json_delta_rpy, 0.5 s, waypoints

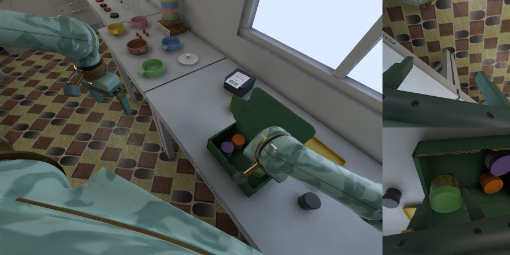R 383 -79 127, 31 -12 -94, 34 94 -1, 49. L 328 419 218, 0 0 -100, 0 100 0, 110. Base. Camera 118 33 602, 51 25 -82, 44 -90 0

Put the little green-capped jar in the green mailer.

{"right": {"position": {"x": 3.2, "y": 10.9, "z": -3.1}, "rotation": {"roll": 0.4, "pitch": -0.2, "yaw": -0.1}, "grip": 0.37}, "left": {"position": {"x": -0.5, "y": -0.5, "z": -0.1}, "rotation": {"roll": 0.0, "pitch": -0.1, "yaw": 0.0}}, "base": {"forward": 0.0, "left": -0.2, "turn_left": 0.0}}
